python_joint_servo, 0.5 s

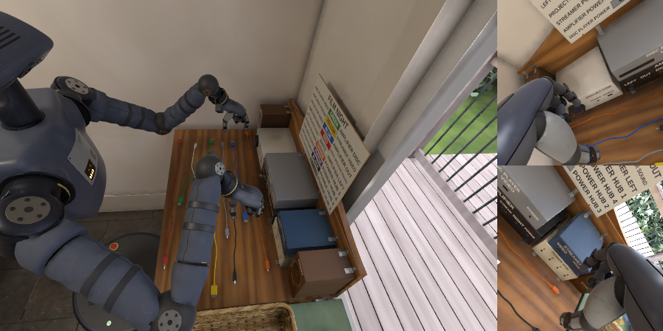R joints 65 42 -56 117 40 -105 52, 538 -206 230, -1 -21 -98, 100 -3 0, 45, tips 15 5 124, 15 87 125, 6 44 74, -10 40 66, -21 39 60. L joints 47 17 -19 103 19 -106 22, 605 191 233, 0 2 -100, -100 1 0, 45, tips 15 -5 124, 15 -87 125, 6 -44 74, -10 -40 66, -21 -39 60. Torso joints 707. Base. Camera 375 -559 870, 26 63 -74, 95 -29 9
right.servo_j([1.136, 0.735, -0.983, 2.043, 0.704, -1.826, 0.910])
right.gripper.move(0.045)
right.move_thumb(0.015, 0.005, 0.124)
right.move_index(0.015, 0.087, 0.125)
right.move_middle(0.006, 0.044, 0.074)
right.move_ring(-0.010, 0.040, 0.066)
right.move_little(-0.021, 0.039, 0.060)
left.servo_j([0.822, 0.291, -0.333, 1.792, 0.334, -1.857, 0.375])
left.gripper.move(0.045)
left.move_thumb(0.015, -0.005, 0.124)
left.move_index(0.015, -0.087, 0.125)
left.move_middle(0.006, -0.044, 0.074)
left.move_ring(-0.010, -0.040, 0.066)
left.move_little(-0.021, -0.039, 0.060)
torso.move(0.707)
base.move(0.000, 0.000, 0.000)

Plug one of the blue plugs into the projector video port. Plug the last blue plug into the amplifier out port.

right.servo_j([1.115, 0.426, -1.246, 1.787, 0.410, -1.893, 0.972])
right.gripper.move(0.017)
right.move_thumb(0.015, 0.025, 0.124)
right.move_index(0.015, 0.071, 0.125)
left.servo_j([0.684, 0.447, -0.442, 1.727, 0.200, -1.605, 0.224])
left.gripper.move(0.017)
left.move_thumb(0.015, -0.025, 0.124)
left.move_index(0.015, -0.071, 0.125)
base.move(0.000, 0.000, 0.001)
